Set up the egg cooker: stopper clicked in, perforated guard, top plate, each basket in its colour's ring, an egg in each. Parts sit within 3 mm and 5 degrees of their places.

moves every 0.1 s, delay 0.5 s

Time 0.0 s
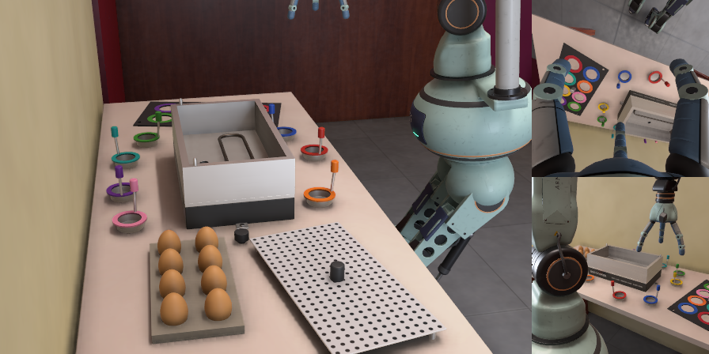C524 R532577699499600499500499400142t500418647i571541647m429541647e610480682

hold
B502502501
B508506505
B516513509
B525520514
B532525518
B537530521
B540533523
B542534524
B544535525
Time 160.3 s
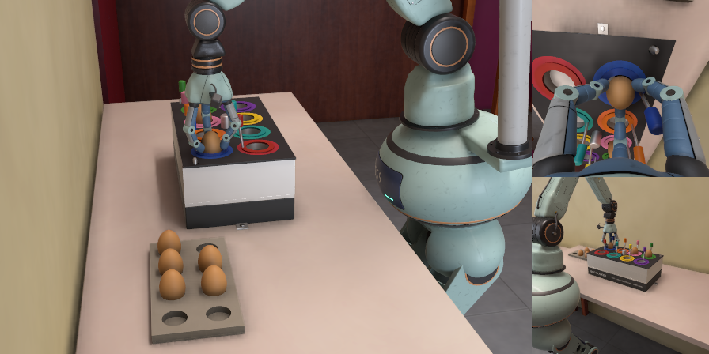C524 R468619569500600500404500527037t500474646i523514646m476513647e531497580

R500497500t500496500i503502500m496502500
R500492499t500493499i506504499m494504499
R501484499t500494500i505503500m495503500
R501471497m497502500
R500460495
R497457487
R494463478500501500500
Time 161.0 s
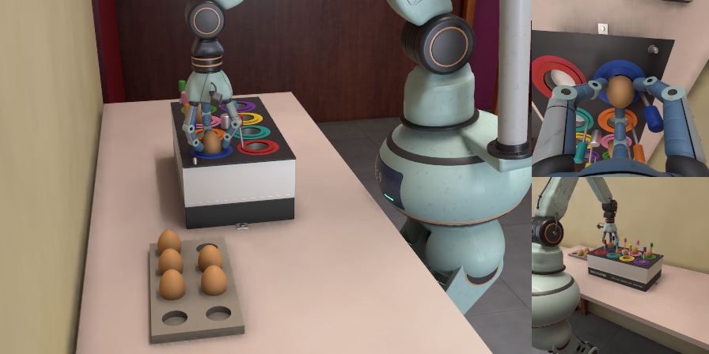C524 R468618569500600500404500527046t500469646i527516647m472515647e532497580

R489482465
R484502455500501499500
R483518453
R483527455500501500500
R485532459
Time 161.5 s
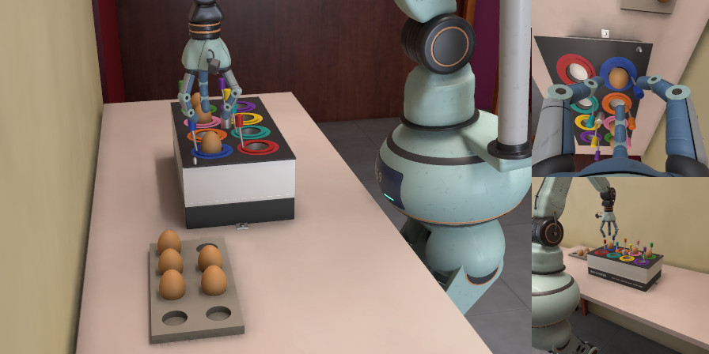C524 R468598563499600500404499528053t500466647i530518647m470517647e541491580

R485535461499501501500
R486539463
R487543466
R489544472
R491544477499501501500
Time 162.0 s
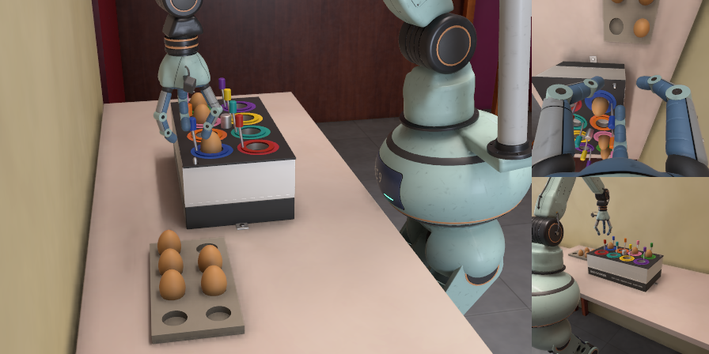C524 R459607539501600501404500529053t500466647i530518647m470517647e528502568

R494535485
R497524493
R499511498
R500503500500500500500
hold
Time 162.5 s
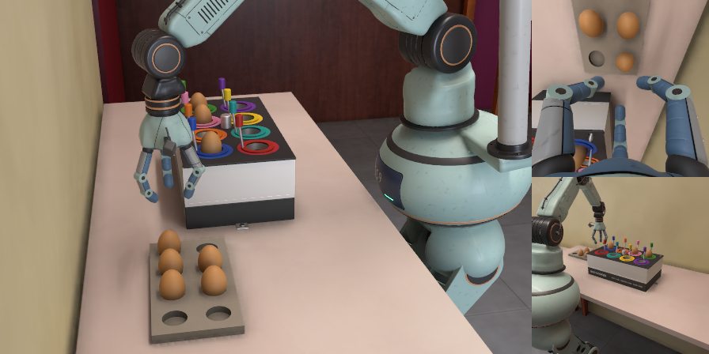C524 R452630522500600500405500531053t500466647i530518647m470517647e516519556

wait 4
R500510501
R501520501
R501525501
R500525500
R500520500
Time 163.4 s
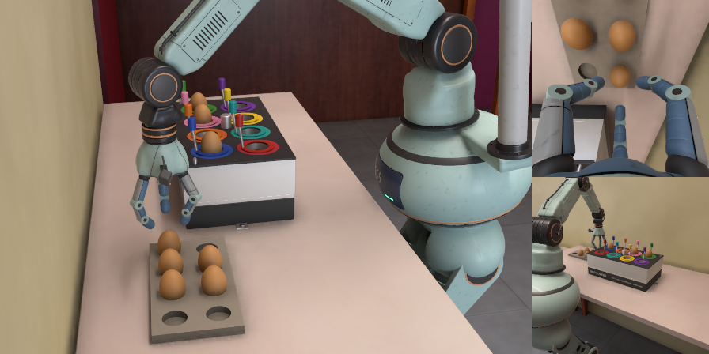C524 R451636520500600500405500531053t500466647i530518647m470517647e514524554

R500514500
R500507500
hold
R500500500
hold
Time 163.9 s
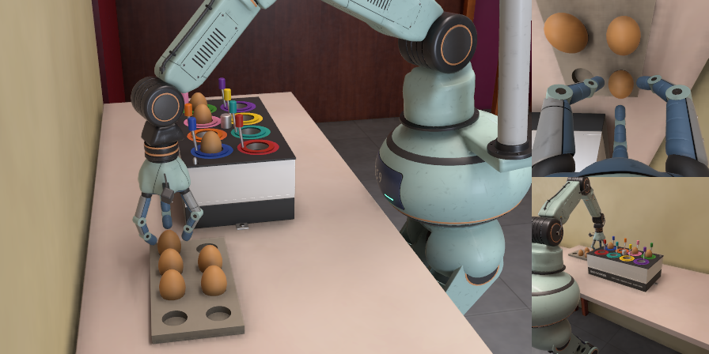C524 R451647521500600500405500531053t500466647i530518647m470517647e510530553

Rt500505500i495497500m505498500
hold
Rt500505500i495497500m505498500
Rt500505500i495497500m504497500
Rt500505500i495497500m504497500
Rt500502500i499499500m504497500
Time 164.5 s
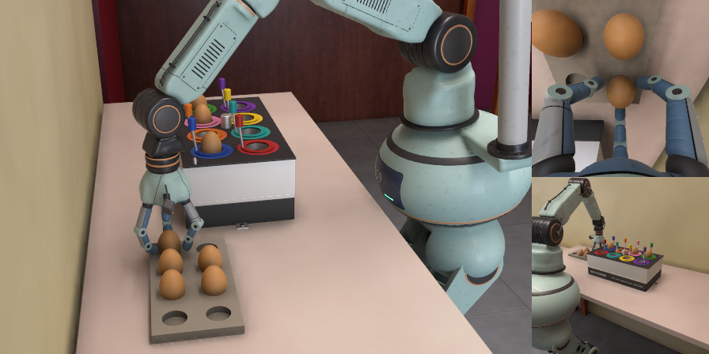C524 R451650521500600500405500531052t500467647i529517647m470517647e510532553

Rt500502499i497498498m502499499
Rt500505498i493495497m506497498
R500499500
R500493500m506497498
R500485500
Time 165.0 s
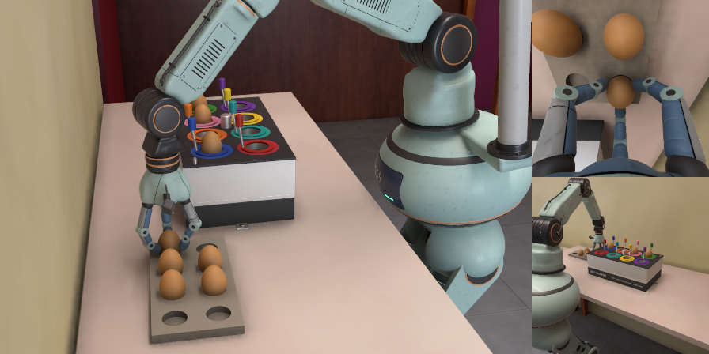C524 R451650521500600500405500531039t500473647i524515647m476514647e510531553

R500470501
R501459503t500506498
R502451510i493495497m507496497
R503450518t500507498i492494497
R505452526i491494497m508495497
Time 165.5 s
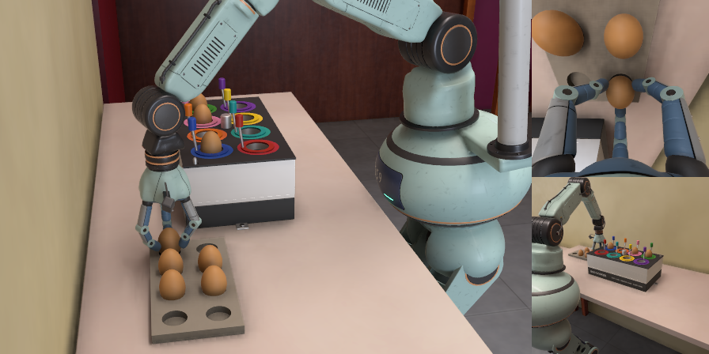C524 R451647521500600500405500531038t500473647i523514647m477513647e511529553

R506455531
R506457534
R507461537
R507463540
R508466540500499499500
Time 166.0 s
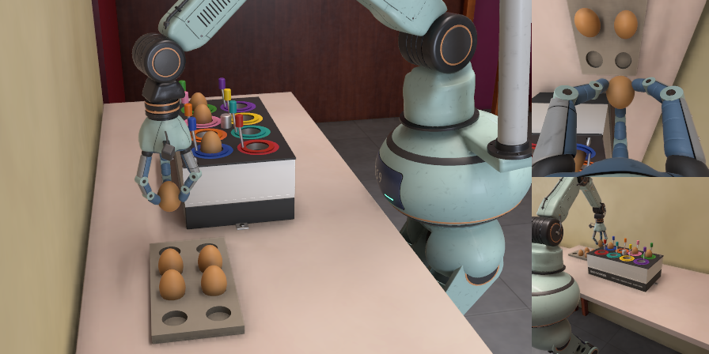C524 R453622528500600500405500531038t500473647i523514647m477513646e519513561

R508467542
R509469545
R509473546
R509476548501500500500
R509484550
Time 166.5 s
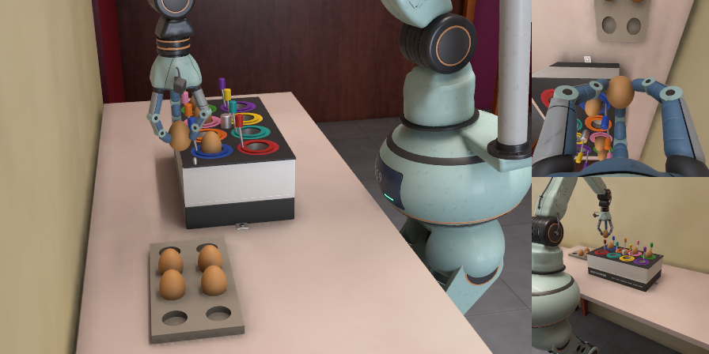C524 R457601548500600499405500530037t500473647i523514647m477513646e531499573

R508492551
R507509543
R505527533
R502541520
R499546510
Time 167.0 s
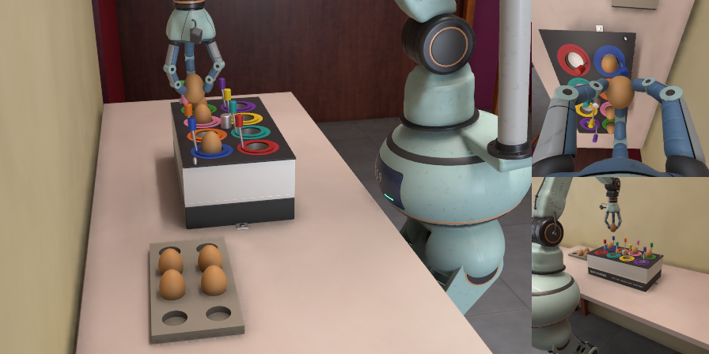C524 R463587574499600499405500530037t500473647i523514647m477513646e542490584

R499537504
R500524502500499500500
R500512501
R500503500
hold
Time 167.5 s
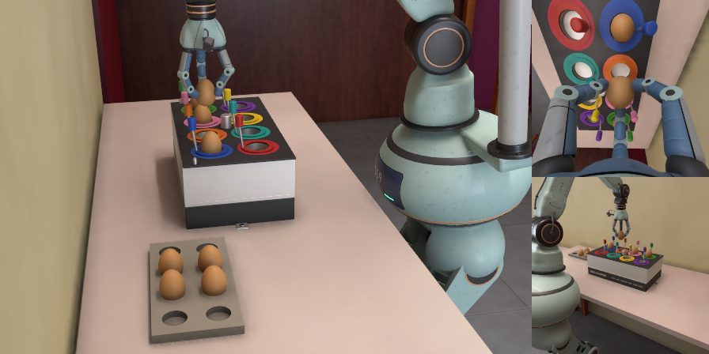C524 R465603590500600500405500530037t500473647i523514647m477513646e537492588

hold
hold
hold
hold
R500504501
R499509502
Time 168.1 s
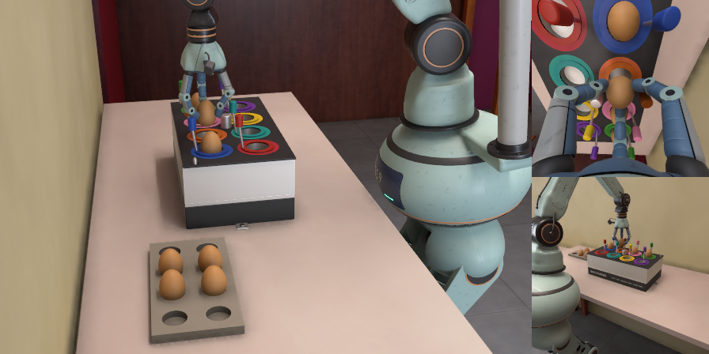C524 R465609591500600500404500529037t500473647i523514647m477513646e534495588

R499514502
R499516502i492493496m507496497
R500515501
R500513501
R500509501
R500506501
hold
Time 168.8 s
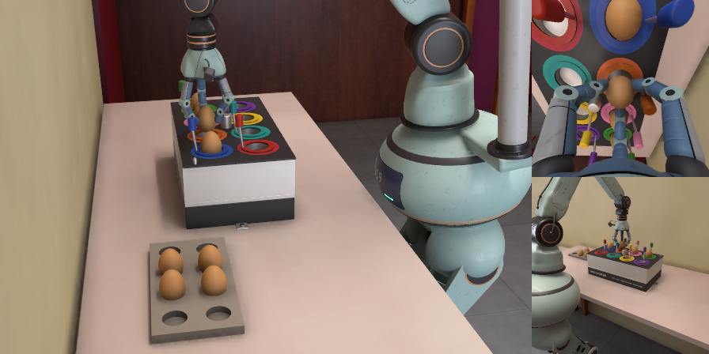C524 R464615592500600500404500529037t500473647i523514647m477513646e531497589

hold
hold
hold
hold
Rt500504499i496497499m503498499
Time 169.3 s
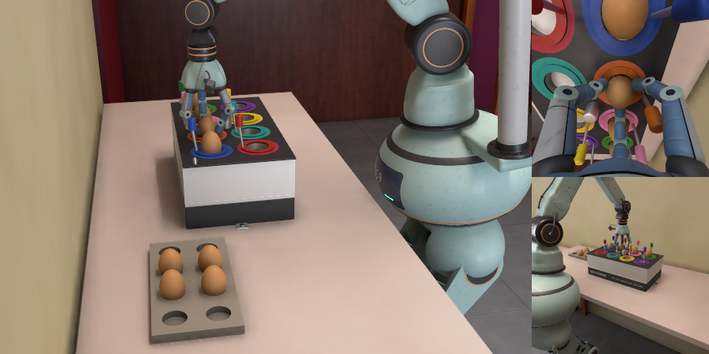C524 R464619592500600500404500529037t500473647i523513647m477513646e529498589

R500499500t500501500i499500500m501500500
Rt500498500i502501500m498501500
R500498500t500496500i504502500m496502500
R500492499t500492500i507503500m493504500
R500485499t500494500
R500473497i503502499m497502500
R501462495t500500499m499501500
R502457486i500501500
R503460476500499500500
R503472463500498500500
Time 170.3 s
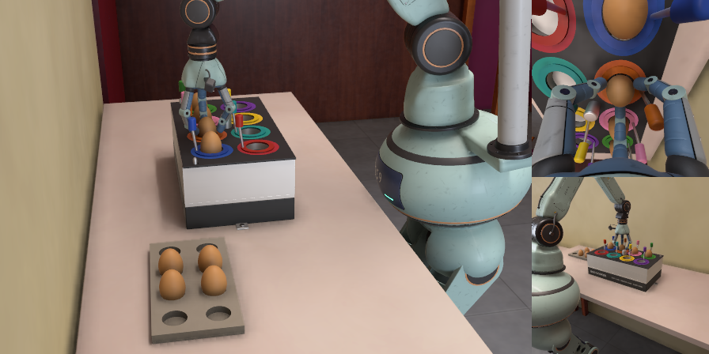C524 R464617592500600500404500529050t500466647i529516647m472516647e531497589

R504486454500497499500
R504497449500497499500
R504504448500497500500
R505510449500497500500
R505514449499497500500
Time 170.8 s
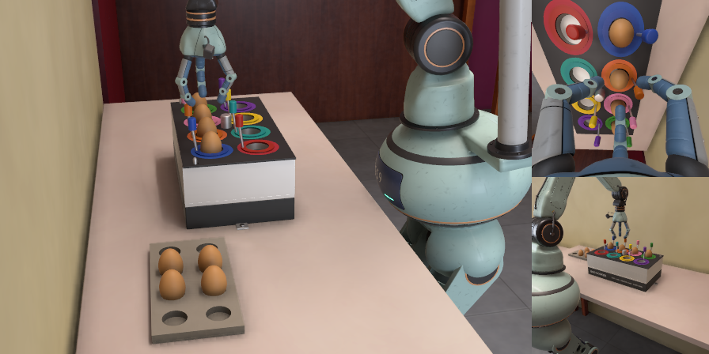C524 R465597583499600500404499528054t500465646i531518647m470517647e541490585

R504516451499497500500
R504519451499497500500
R505522452499497500500
R504523453499497500500
R504525456499497500500
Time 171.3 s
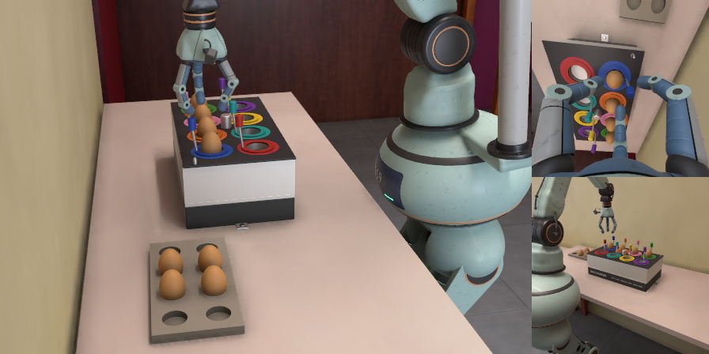C524 R468598556500600501403500523054t500465646i531518647m470517647e539493576

R504529456499497501500
R503532460499497501500
R504536462500497500500
R503539468500497500500
R502540475499498500500
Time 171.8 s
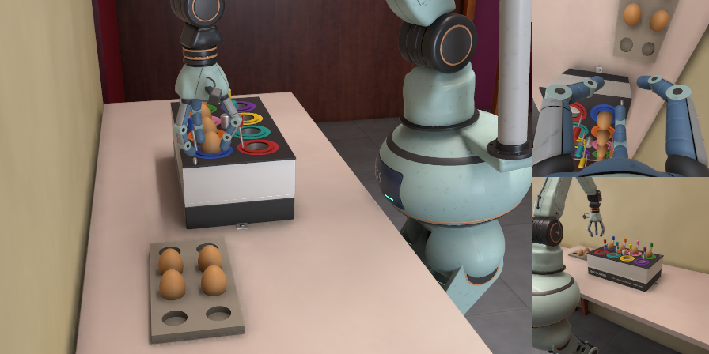C524 R470609529500600500401500517054t500465646i531518647m470517647e532500563

R501532485499498500500
R501522494
R501511499
hold
hold
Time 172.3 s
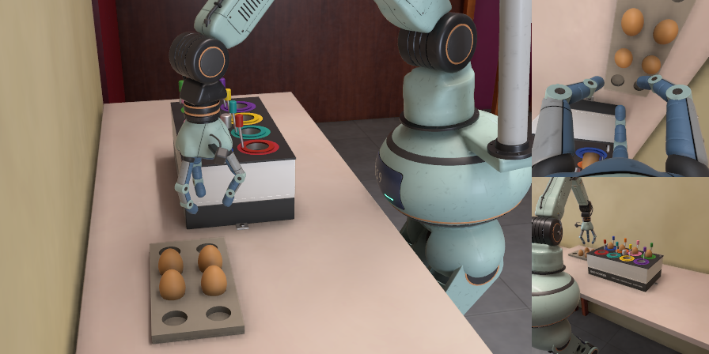C524 R471628509500600501401500512054t500465646i531518647m470517647e525514550

hold
hold
hold
hold
R500510500
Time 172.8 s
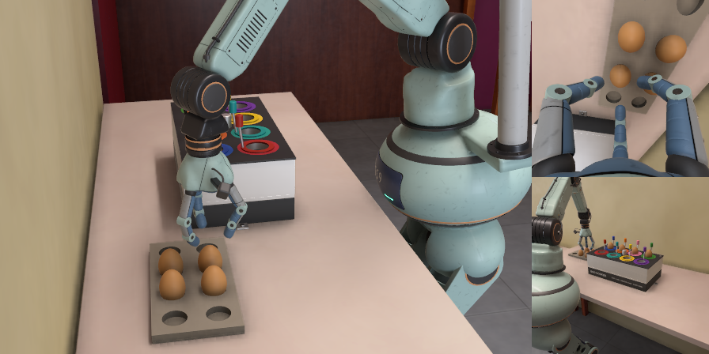C524 R472637506500600500401500510054t500465646i531518647m470517647e523517547

R500520500
R500525500
R500525500
R500519500
R500513500
R500507500
hold
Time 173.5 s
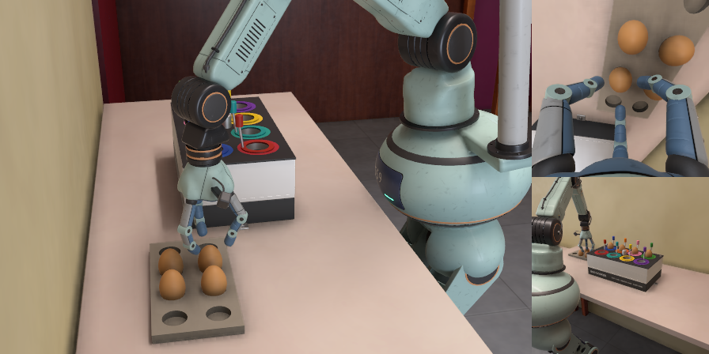C524 R472644506500600500401500510054t500465646i531518647m470517647e520521546

hold
hold
Rt500504500i495497500m504498500
hold
Rt500504500i495497500m504498500
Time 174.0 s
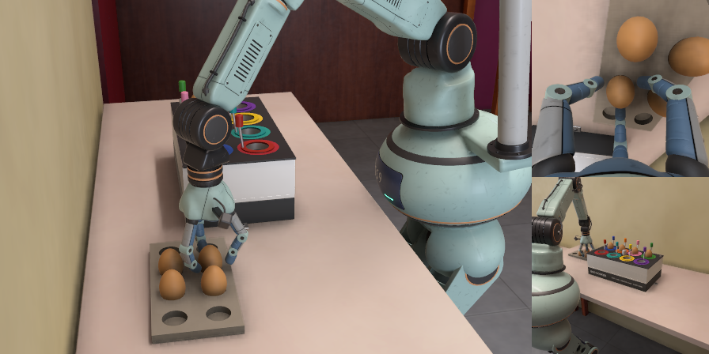C524 R472650506500600500401500511054t500465646i531518647m470517647e518525544

Rt500504500i495497500m504497500
Rt500504500i495497500m504497500
Rt500504500i495497500m504497500
Rt500499500i498499499m501500500
Rt500503499i494497497m505498498
Rt500506498i491495496m509495496
Rt500507498
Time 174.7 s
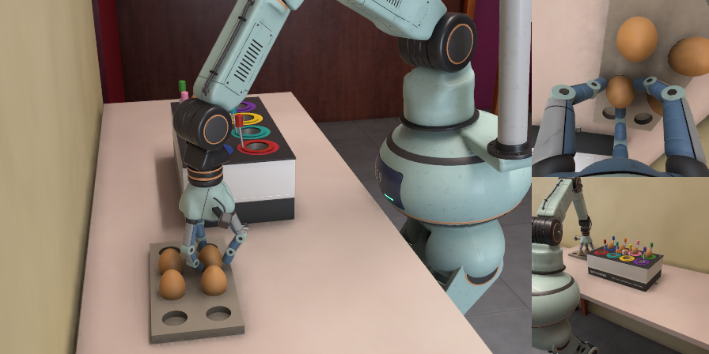C524 R472650506500600500401500511040t500471646i524514647m475514647e518525544

R500497500
R500490500
R500478501
R500466503
R500456508500499500500
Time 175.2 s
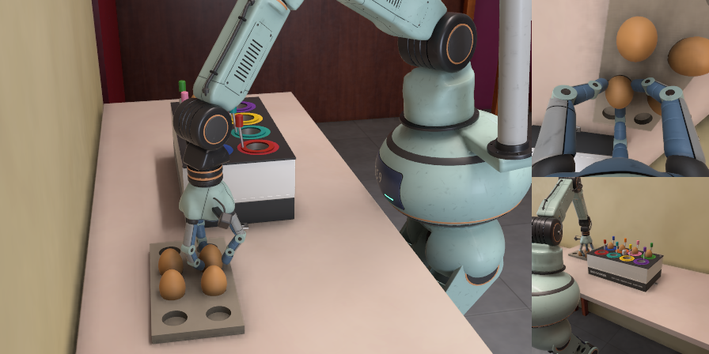C524 R472650506500600500401500511038t500472646i522513646m477513646e518525544

R501453515500498500500
R501454523500497500500
R501457530500497500500
R502461536500497499500
R502465540501497499500
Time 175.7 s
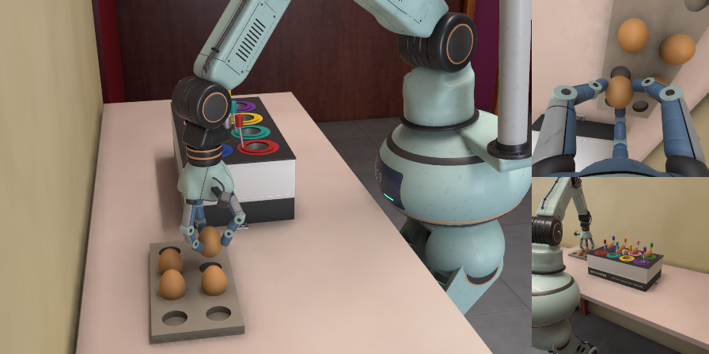C524 R472636508500600500400500510038t500472646i522513646m477513646e523516548

R502468543501497499500
R502472544501497500500
R502475546501497500500
R502477547500497500500
R502479549500497499500
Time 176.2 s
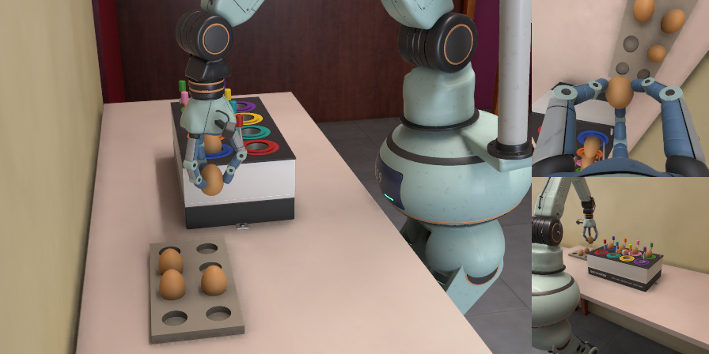C524 R473613525500600499400500504038t500472646i522513646m477513646e533500563

R502481550501497499500
R502483550501497500500
R502484551501497500500i493495497m507496497
R503486552501497500500
R502488552501498500500
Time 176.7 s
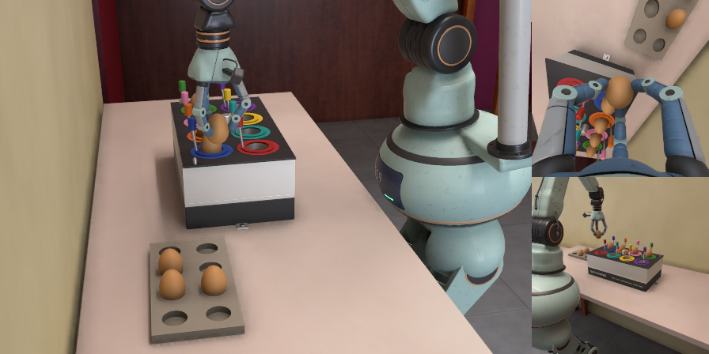C524 R474599550500600499400500498038t500472646i522513646m477513646e543490576

R502489553501498499500
R502491552501497499500
R502493552501497500500
R502494552501497500500
R502495553501497500500
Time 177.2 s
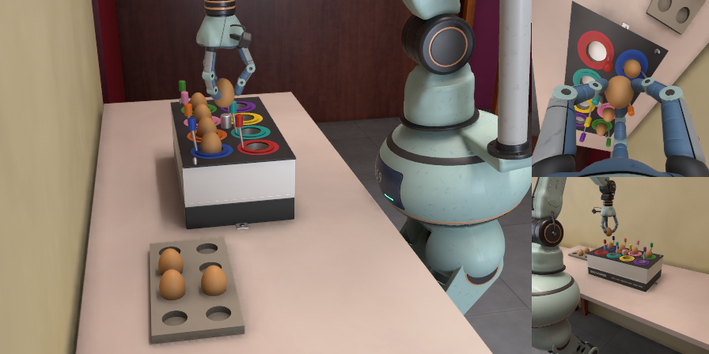C524 R476591579499600499400499493038t500472646i522513646m477513646e552486585

R502497554501497500500
R502499553500497500500
R502502553500497500500
R502507552501497499500
R502512549
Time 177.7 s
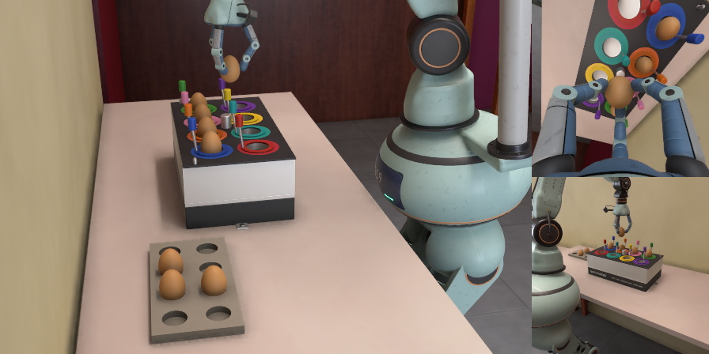C524 R478587607500600499401500487038t500472646i522513646m477513646e553485591

R502521537501499500500
R501531522
R500539508
R499545501
R500543499
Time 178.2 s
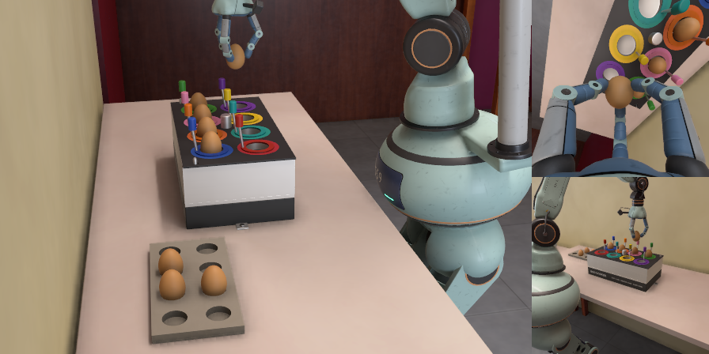C524 R479590636500600499402500482038t500472646i522513646m477513646e548488600

R500530500
R501517500
R500506500m506495498
R500501500500499500500
hold
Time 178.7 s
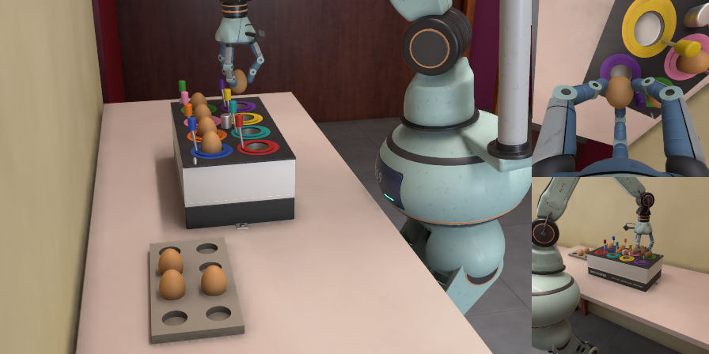C524 R479611642500600500402500482038t500472646i522513646m477513646e538494607

hold
hold
hold
hold
R499502499
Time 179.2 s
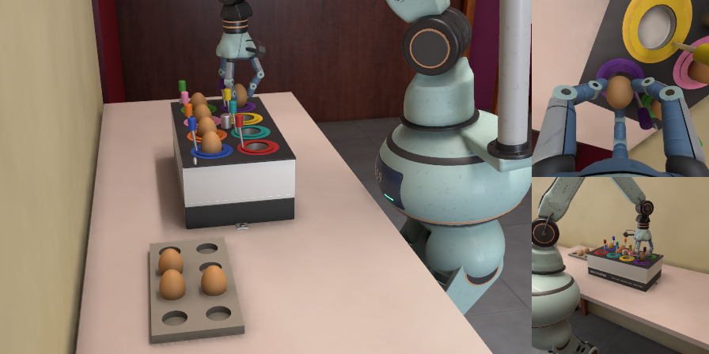C524 R479615642500600500402500481038t500472646i522513646m476513646e536496608

R498504499
R499506500
R500507500
R500507500
R500505500
R500503500
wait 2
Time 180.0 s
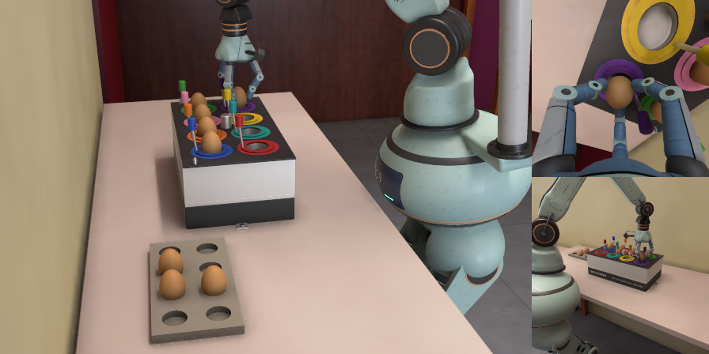C524 R479618642500600500402500481038t500472646i522513646m476513646e534497609

hold
Rt500507497i494495498m507496497
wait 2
Rt500503499i497498499m503498499
R500499500t500500501i499500499m499500500
Rt500498500i501501499m498501500
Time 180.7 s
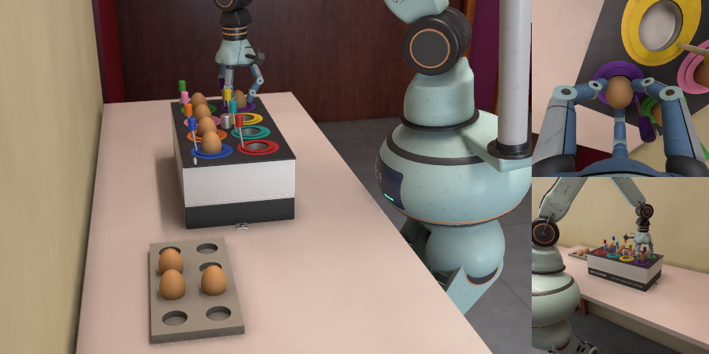C524 R479619642500600500402500481038t500472646i522513646m476513646e533498609

R500497500t500496500i503502500m496502500
R500491500t500493500i507504500m494503500
R500484500t500495500m495503500
R500471500
R500460498
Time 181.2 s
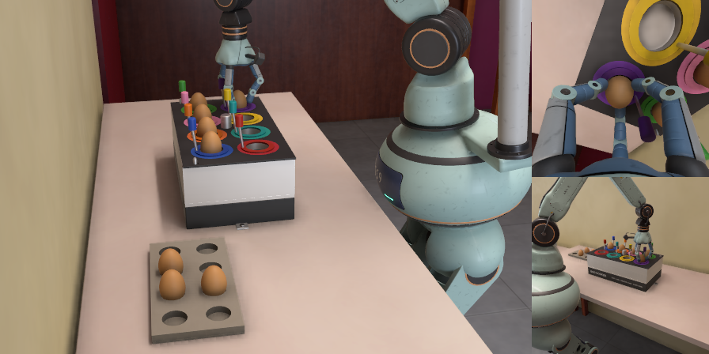C524 R479619642500600500402500481040t500471647i523513646m475514646e533497609

R500458487
R499464473
R499473459
R499482451500501500500
R499489447
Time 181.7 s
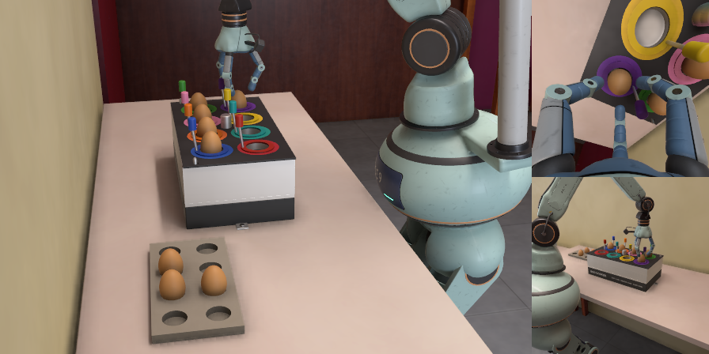C524 R479606642500600500402500481054t500465646i530517646m469517646e540493606

R499494445
R499497445
R498499444
R499501444
R499503446
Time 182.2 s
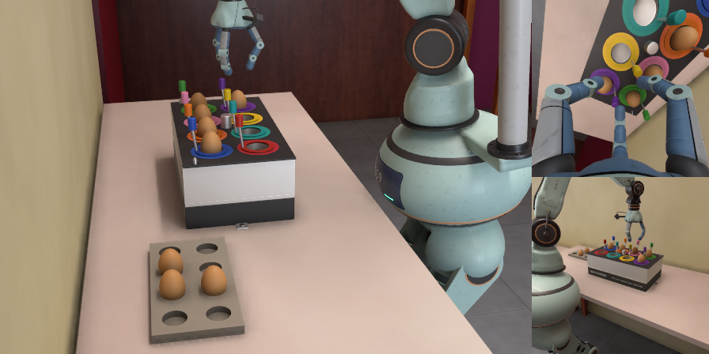C524 R478593619500600501402500482054t500465646i530517646m469517646e550487595

R498505445
R498507445
R498508445
R499509445
R499510445
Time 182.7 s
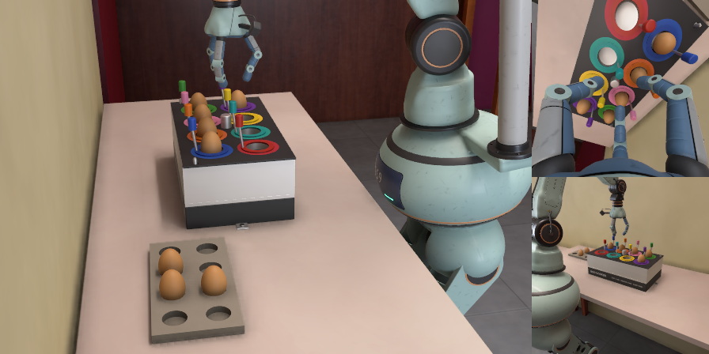C524 R478592589500600501402500482054t500465646i530517646m469517646e552485587

R498511446
R498512447
R499514446499500501500
R499515447
R498516448
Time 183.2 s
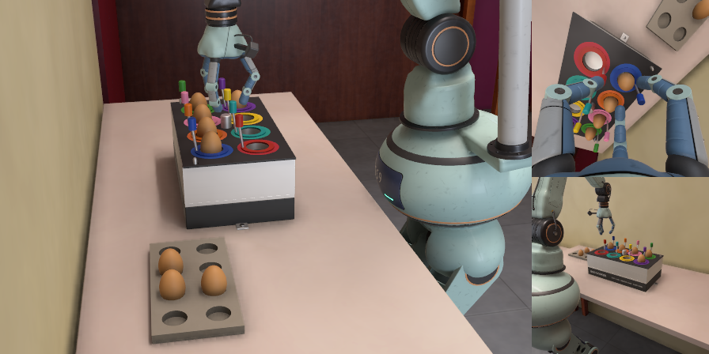C524 R477597559500600501402500482054t500465646i530517646m469517646e547488579

R498519448
R498521448499501500500
R499523449
R499526450
R499529453
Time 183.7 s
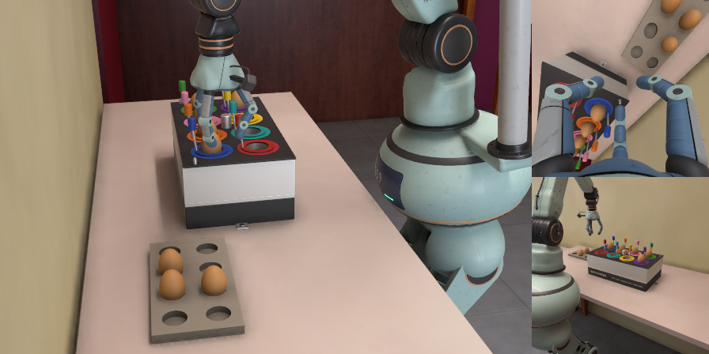C524 R476604530500600500402500482054t500465646i530517646m469517646e539495567

R499533457
R499538463
R499540472
R499534483
R500525493
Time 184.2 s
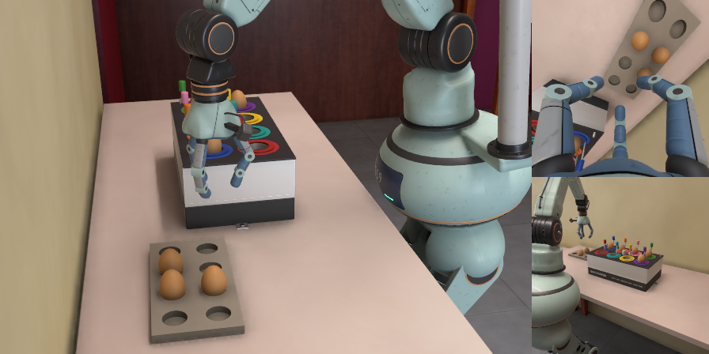C524 R475617502500600500401500483054t500465646i530517646m469517646e530508550

R500513499
hold
hold
hold
hold
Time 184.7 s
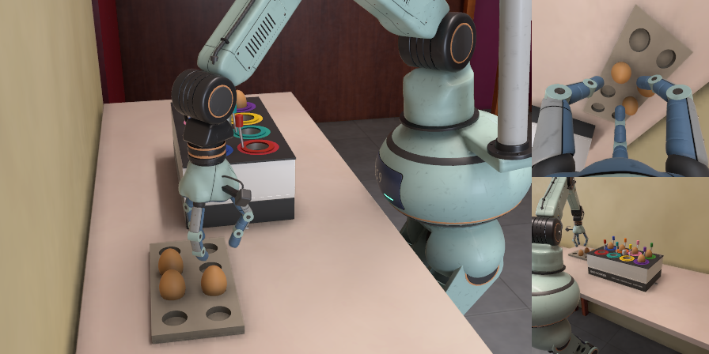C524 R475635489500600500401500483054t500465646i530517646m469517646e525522539

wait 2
R499510500
R499520500
R500526500
R500525499
R500520500
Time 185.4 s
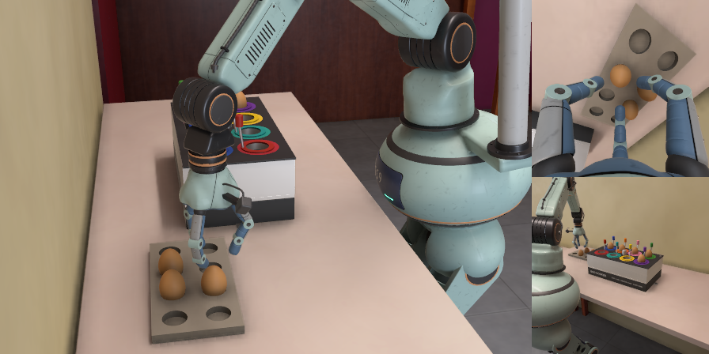C524 R475636489500600500401500483054t500465646i530517646m469517646e524523539

R500514500
R500507500
hold
hold
hold
